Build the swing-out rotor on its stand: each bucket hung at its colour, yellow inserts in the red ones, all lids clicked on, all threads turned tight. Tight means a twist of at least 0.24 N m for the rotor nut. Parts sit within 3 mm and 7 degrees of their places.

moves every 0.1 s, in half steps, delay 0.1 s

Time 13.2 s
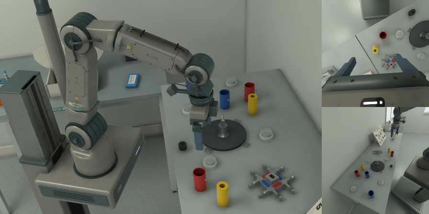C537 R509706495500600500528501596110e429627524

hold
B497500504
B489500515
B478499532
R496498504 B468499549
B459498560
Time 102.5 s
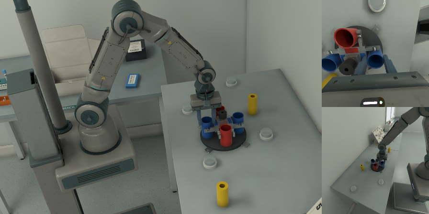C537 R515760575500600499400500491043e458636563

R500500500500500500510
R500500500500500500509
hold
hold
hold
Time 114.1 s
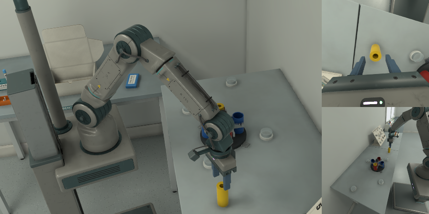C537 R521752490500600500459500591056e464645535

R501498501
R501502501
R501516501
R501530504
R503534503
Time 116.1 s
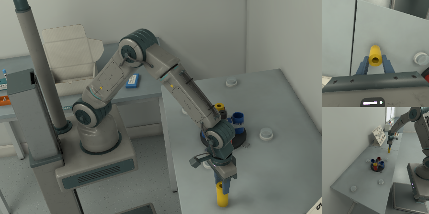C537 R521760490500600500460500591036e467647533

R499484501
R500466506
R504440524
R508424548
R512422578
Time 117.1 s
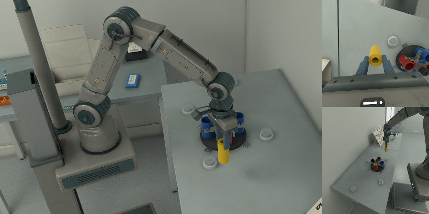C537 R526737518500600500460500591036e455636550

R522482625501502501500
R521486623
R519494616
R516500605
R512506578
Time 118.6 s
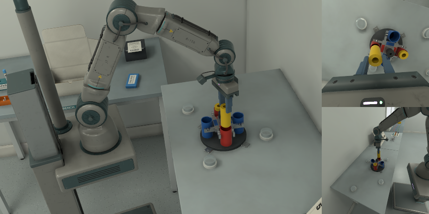C537 R533733561500600500461500592036e455635564

hold
hold
R500508500
R497516500500500497500
R497522500
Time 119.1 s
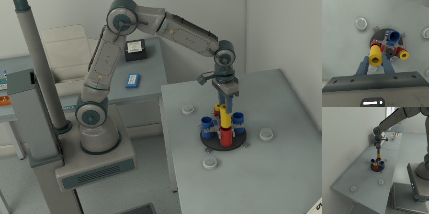C537 R533735561500600500461500592036e455635564

R497524500
R500532500
R500540500
R500544500
R500546500
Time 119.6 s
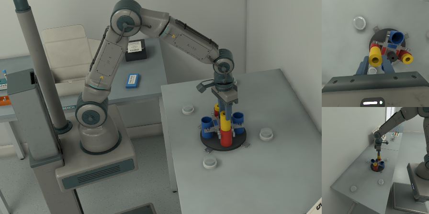C537 R532743561501600500461500592036e458636564

R500542500
R500540500
R500532500
R500526500
R500518500
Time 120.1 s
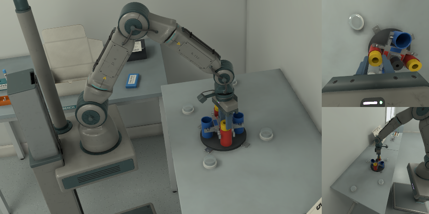C537 R532753561501600500461500592036e463639564

R500512500
hold
hold
hold
hold
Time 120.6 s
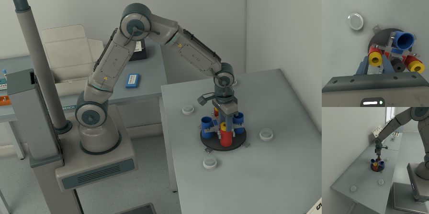C537 R532755561501600500461501592036e465640564

R499502499500502500511
hold
hold
hold
hold
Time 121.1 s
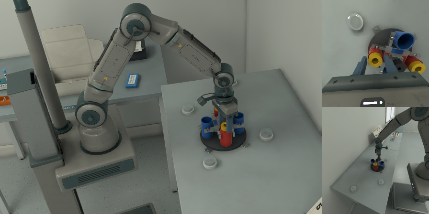C537 R532756561501600500462501592047e465640564

hold
R500482500
R497466497
R485462482
R468474459501500501504
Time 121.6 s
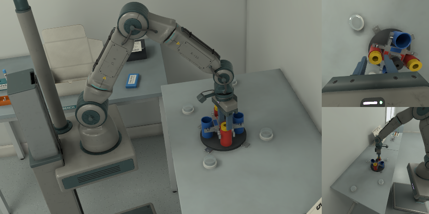C537 R532751561501600500462501592047e463639564

R449504432
R437536416499502501515
R438564421499504501500
R449576435
R466566455
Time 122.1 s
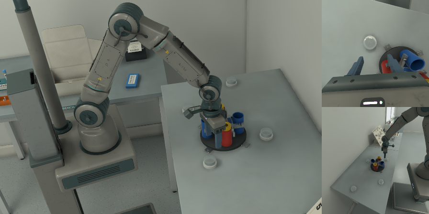C537 R518758543500600500463500593066e458636557

R480546474
R492522491
hold
hold
hold
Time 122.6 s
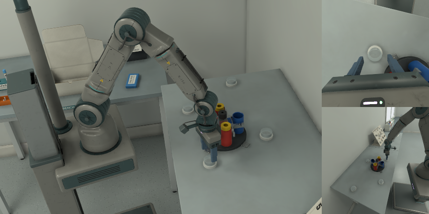C537 R514767538500600500463500593066e462639553

hold
hold
hold
hold
R499518499
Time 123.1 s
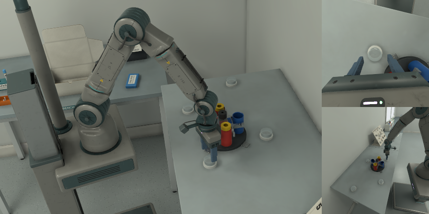C537 R514767538500600500463500593066e462639554

R500536497
R501540499
R501532501
R499520501
R500510500
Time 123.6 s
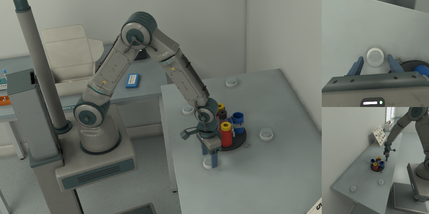C537 R514774538500600500463500593066e467643552

hold
R500500500
R499500501500500500460
R500500500500500500460
R500500500500500500460
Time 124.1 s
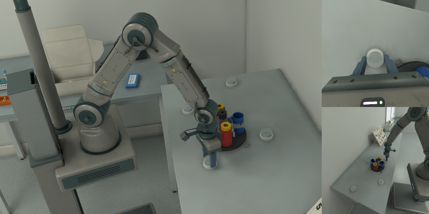C537 R514775538500600500463500593044e468643552

R500500500500500500490
R500500500500500500490
R500500500500500500490
hold
hold
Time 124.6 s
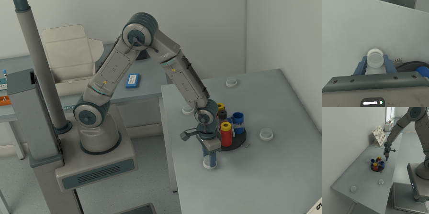C537 R514775538500600500463500593044e468643552

hold
hold
hold
hold
hold
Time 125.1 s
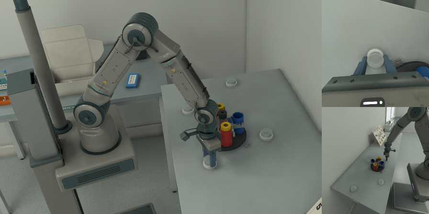C537 R514775538500600500463500593044e468643552

hold
R500486500
R500470503
R500442514500502500500
R501422530
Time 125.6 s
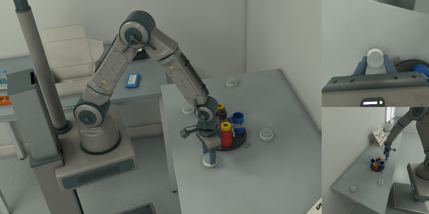C537 R514771538500600500463500593044e466642552

R503410554500502500500
R502414574500504500500
R502428593
R504446603501504501500
R504468603
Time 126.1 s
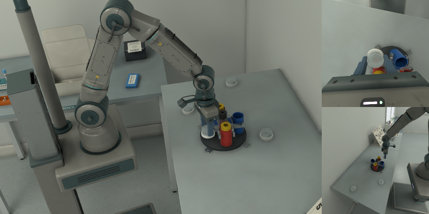C537 R515750556500600500466500594044e451633561

R504486595500502500500
R503502571
R501508544
R500506520
hold
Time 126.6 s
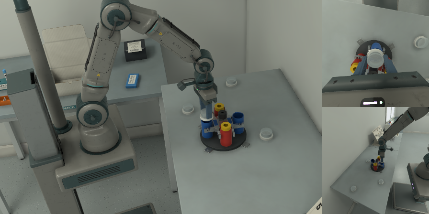C537 R515748575500600500467500595044e449632568

hold
hold
hold
hold
hold
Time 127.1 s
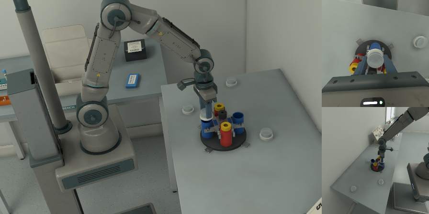C537 R515748575500600500467500595044e449632568

hold
hold
hold
hold
hold
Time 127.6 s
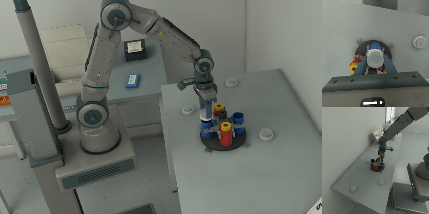C537 R515748575500600500467500595044e449632568

hold
hold
hold
hold
hold
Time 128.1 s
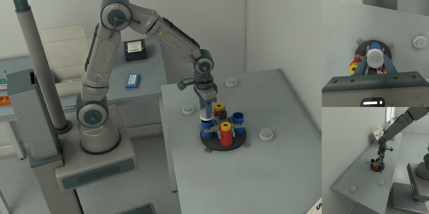C537 R515748575500600500467500595044e449632568

R500502500
R500506500
R499508501500500503500
R499508501
R500508500
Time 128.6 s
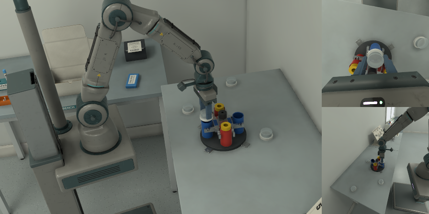C537 R515749575499600500467500595044e450633568

R500508500
R500510500
R500510500
R500510500
R500510500
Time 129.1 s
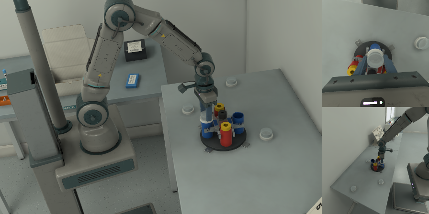C537 R515752575499600500467500595044e452633569

R500512500
R500512500
R500510500
R500500500
hold
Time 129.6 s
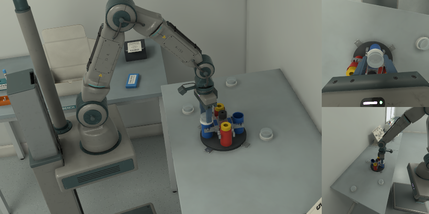C537 R515754575499600500467500595044e453634569

hold
hold
hold
hold
R500506500
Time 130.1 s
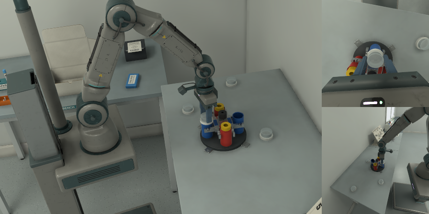C537 R515754575499600500467500595044e453634569

R500512500
R500516497
R500518497
hold
hold
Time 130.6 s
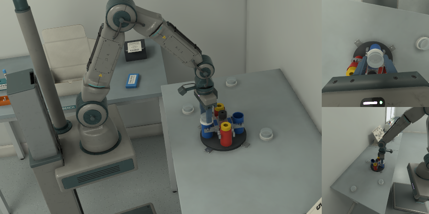C537 R515754575500600500467500594044e453634569

hold
hold
hold
R500510500
R500502500500500500511
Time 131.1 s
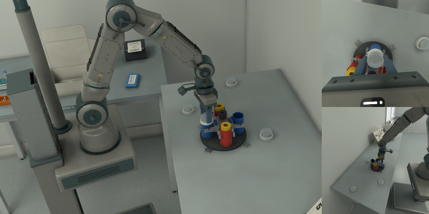C537 R515754575500600500467500594044e453634569

hold
hold
hold
hold
hold
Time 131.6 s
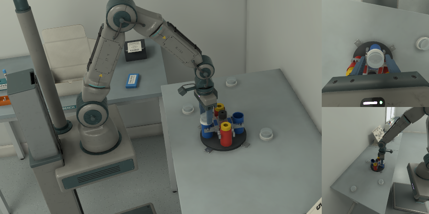C537 R515754575499600500467500594055e453634569

hold
hold
hold
hold
hold
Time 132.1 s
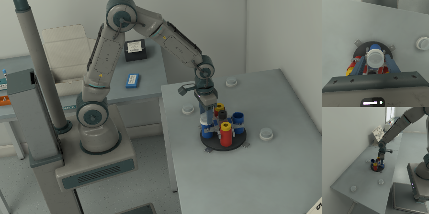C537 R515754575500600500467500594055e453634569

hold
hold
hold
R500482500
R504464499
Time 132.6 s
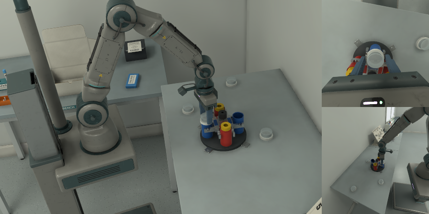C537 R515754575499600500467500594055e453634569

R523456497500502500500
R550460496
R588476492500502500500
R616492489500504500508
R630512486500506500500
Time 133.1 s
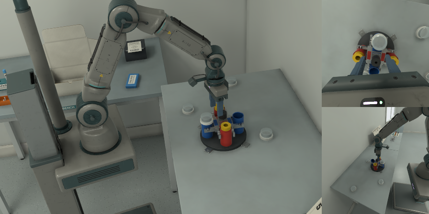C537 R528745574500600500469500595058e455635568

R632528488500506500503
R627544489
R620556491500504497500
R606570491500504497500
R588576492500504497500
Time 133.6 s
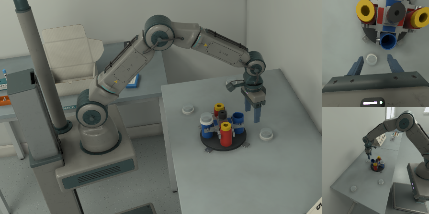C537 R562754571499600500473500596066e481654569

R559566495
R531546497501502499500
R511522500
hold
hold
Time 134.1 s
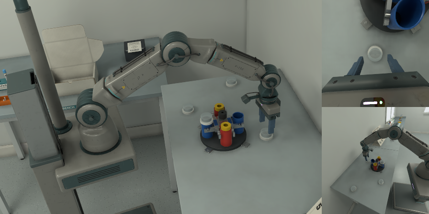C537 R573767570500600500475499597066e493671568

hold
R500518500
R501536499
R501540499
R500530500
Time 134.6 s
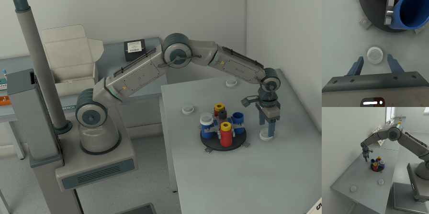C537 R573772570500600500475500597066e494672568

R500520500
R500512500
hold
hold
R500500500499500499460
